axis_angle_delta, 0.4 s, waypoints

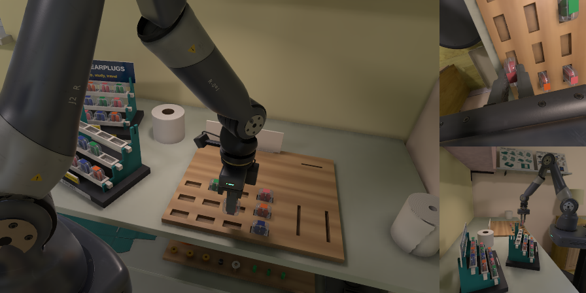R 399 -169 829, 0 1 -100, 96 28 0, 15. Base. Camera -40 -365 1320, 72 39 -58, 50 -86 5

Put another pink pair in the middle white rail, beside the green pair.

position: -1.4 14.5 4.6; rotation: 0.00 0.01 -1.00 7.5; gripper: 1.4
